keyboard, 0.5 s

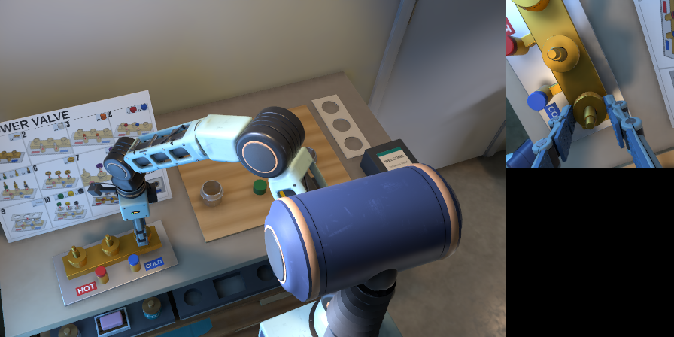R -218 1121 665, 0 100 0, -24 0 97, 42. Base. Camera 1193, 4 79 61, 100 -5 0

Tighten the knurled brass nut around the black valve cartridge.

> e58 x11
